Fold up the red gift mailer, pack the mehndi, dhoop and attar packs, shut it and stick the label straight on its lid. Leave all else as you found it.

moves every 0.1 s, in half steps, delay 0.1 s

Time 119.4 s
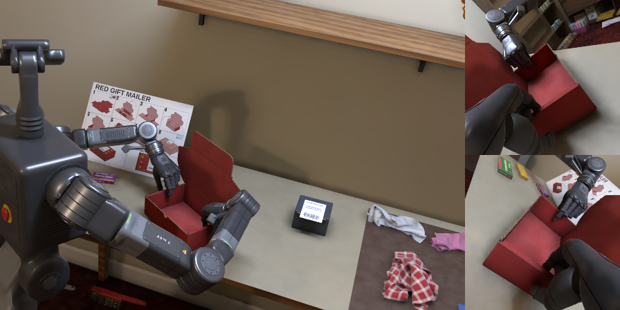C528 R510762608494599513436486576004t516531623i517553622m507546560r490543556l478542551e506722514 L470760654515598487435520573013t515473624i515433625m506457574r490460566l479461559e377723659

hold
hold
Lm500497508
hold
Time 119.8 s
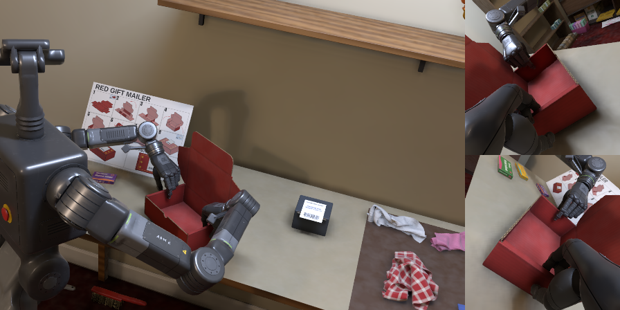C528 R510762608494599513436486576004t516531623i517553622m507546560r490543556l478542551e506722514 L470760654515598487435520573013t515473624i515433625m506457574r490460566l479461559e377723659

hold
Lm499497508
hold
hold
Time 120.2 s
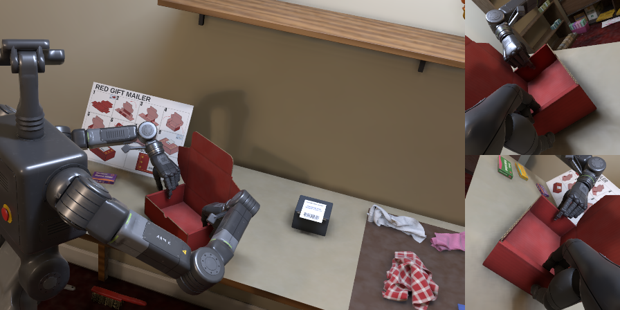C528 R510762608494599513436486576004t516531623i517553622m507546560r490543556l478542551e506722514 L470760654515598487435520573013t515473624i515433625m506457574r490460566l479461559e377723659

hold
hold
Li501508499
Rt500510497m500500502 Lt499501500i501506499
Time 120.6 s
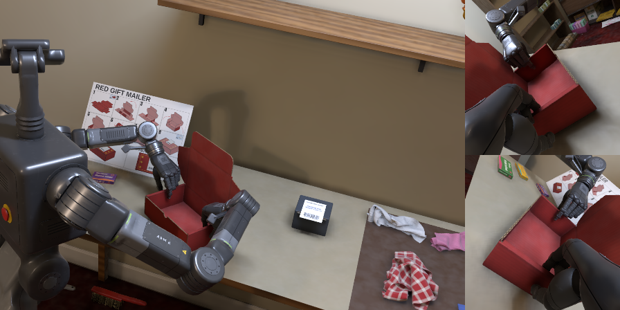C528 R510762608494599513436486576004t516531623i517553622m507546560r490543556l478542551e506722514 L470760654515598487435520573013t515473624i515433626m506457574r490460566l479461559e377723659

R502546492t499507498i499503500m500500504r500499502l501499502 L503528498
R499540491496502505500t499500500i499509502m500496507r500499503l501499503 L504526500501504506500t500501500
R499534491497502507500t499495501i498513503m500497513r500498508l501498507 L504520500
R499526494500502507500t499494501i499511502m500498514r500499505l500499504 L505512497
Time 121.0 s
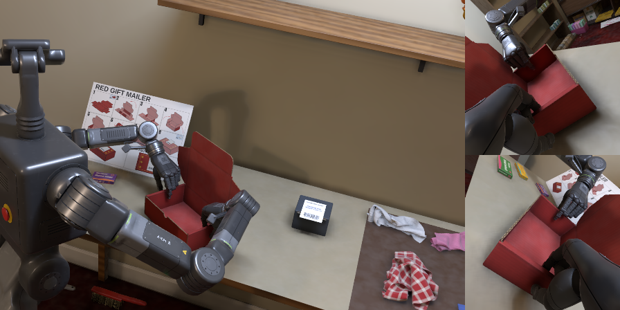C528 R510762608493599513437486576009t516529624i516562624m507544562r490542560l479541554e506723514 L470760654515598487436520574014t515474624i515433626m506457574r490460566l479461559e377723659

R499516494500500507500t499495501i499506501m499500514 L505506497
R499508494500500507500t500498500m499501513r500500502l500500502 L507498496i501505498
R498496497m499502512 L506488494m499497505
R496482498r500500502 L505480492m499498504
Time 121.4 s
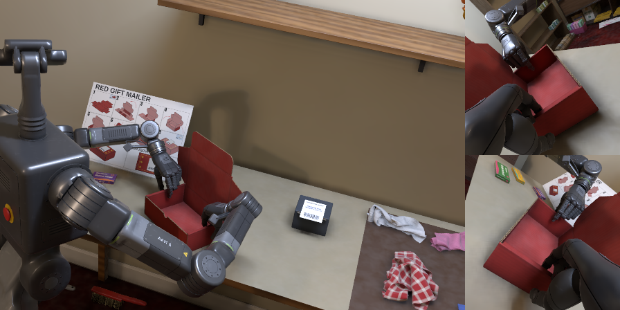C528 R511760607489598514438482576015t515525624i515568625m506542573r490541564l478540558e506723512 L471758653513598487435518574014t515474624i516437624m506455580r490460566l479461559e378722659

R496464500m500503508 L503468493i500498500m500501500
R500446500m500500501r500499501l500499501 L502454496i499495501m501503496
R500430496500502500500m500500498r500499501e518468496 L495432496501502502500m501503495
R503420489500508500500t500496500i500503500m500498497 L482418494501506502500t500504500i499493501
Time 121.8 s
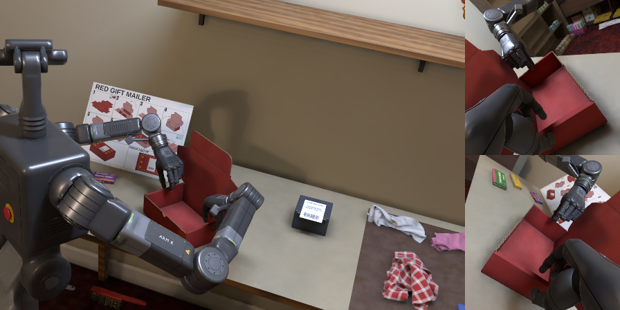C528 R510749607489598514438483577016t515526624i515568625m506544578r490540566l478539559e509718512 L471748652512599487436517575014t515474624i516434625m506457578r490460566l479461559e379719661

R508430464502530499500t500495500i500505500m500499498 L443434484503522501500t500509500i499489501m500501498e470470524
R513454438502554499500m500500498 L400466473506538501500t500514500i500485500m500500498
R513478423503566501500m500500498 L377492466508546502500t500517500i500483500
R514490420503568501500 L372504465509548504500t500518500i500483500m500499498
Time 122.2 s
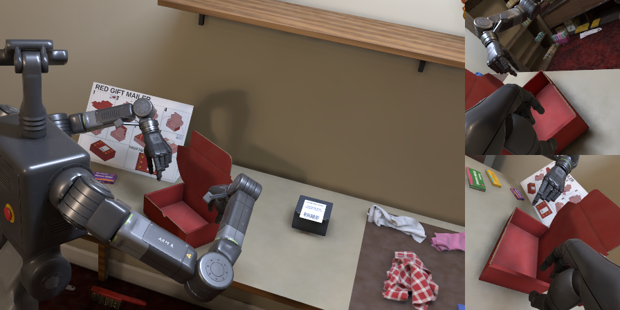C528 R513738596495598517466482592022t515521624i515573625m506544575r490540566l478539559e510713494 L454738648509599490454513588036t515488624i515417625m506457575r490460566l479461559e369714665

R517498421503568501500m500500499 L370510466508550505500
R518498423504570502500 L370510466508552505500
R516498424502568503500 L370510466507550503500
R515496427501566502500 L369510464507550503500
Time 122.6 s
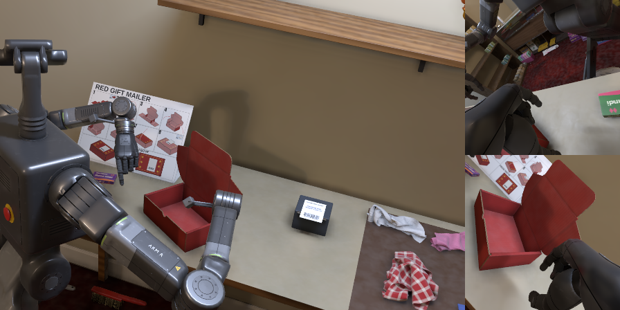C528 R517736579504598520515480597023t515521624i515573625m506543574r490540566l478539559e504704470 L427739641504600494488506599055t515500624i515406625m506456574r490460566l479461559e352713666

R512496443503552501500 L370512466508550505500
R508500464503536501500 L374520468508550505500
R506502482500518500500 L399550474505540504500
L428582479502528503500
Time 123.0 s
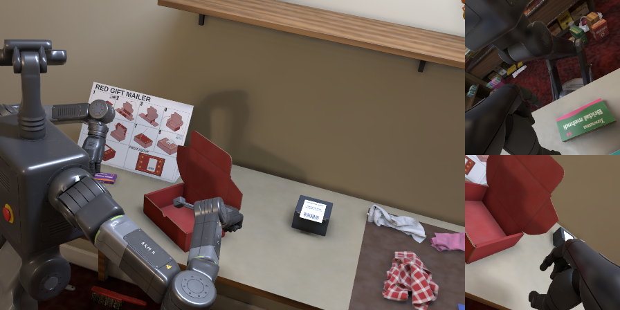C528 R519735571509598519541478589023t515521624i515573625m506544574r490540566l478539559e501697461 L402744635501600500521500598055t515501624i515406625m506456574r490460566l479461559e335708664

L462584488501516502500e470504486
L486564497
L498536501
hold
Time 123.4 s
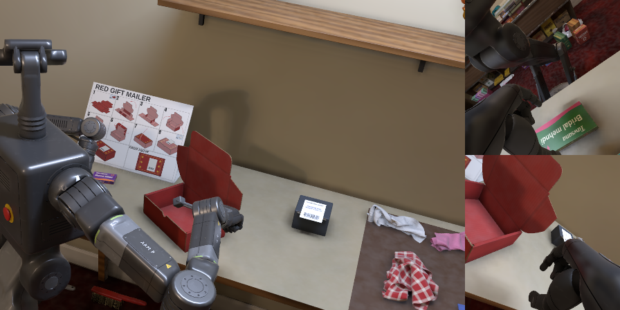C528 R519735571510598519541479588023t515521624i515573625m506544574r490540566l478539559e501697461 L397757634501600500528500596055t515501624i515406625m506456574r490460566l479461559e331710662

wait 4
R499502498
hold
hold
hold
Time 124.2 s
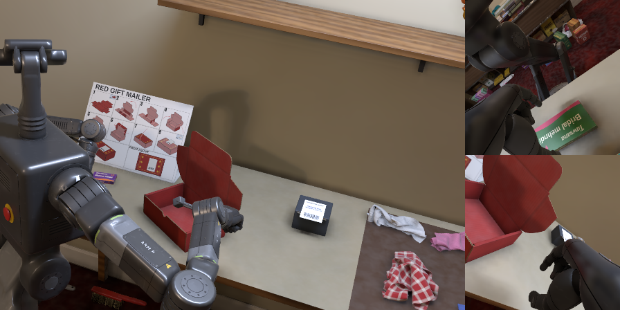C528 R519735570509598519541479588023t515521624i515573625m506544574r490540566l478539559e500696461 L397757634501600500528500596055t515501624i515406625m506456574r490460566l479461559e331710662

R500504500 L497518502500498500500
L493534504500496500500
L493544504
L497544502t500496500i500503500
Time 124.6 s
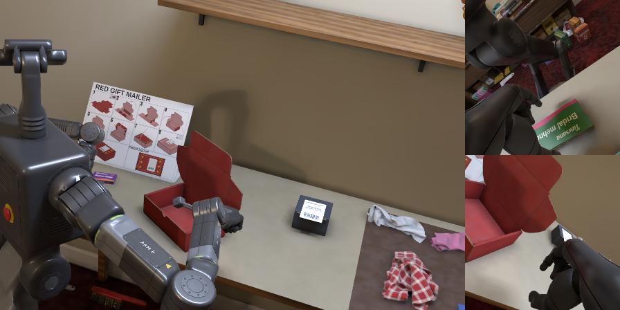C528 R519735570509598519541479589023t515521624i515573625m506544574r490540566l478539559e500696461 L396763634500600500526500597055t515501624i515406625m506456574r490460566l479461559e330711661

L500542500t500494500i500505500
L500532500t500494500i500505500
L500520500t500494500i500505500
Lt500494500i500505500
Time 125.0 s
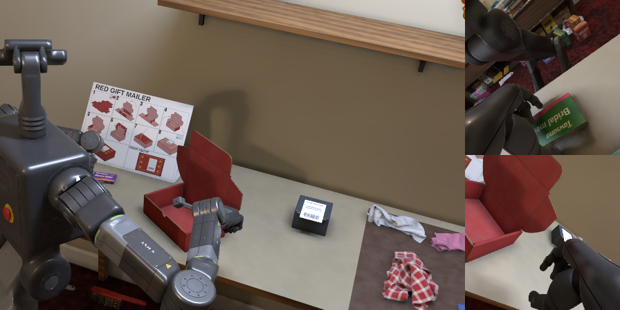C528 R519735570509598519541479589023t515521624i515573625m506544574r490540566l478539559e500696461 L396769634501600500526500597045t515494624i515412625m506456574r490460566l479461559e330713659

Lt500495500i500505500
Lt500495500i500505500
Lt500496500i500505500
Lt500497500i500505500
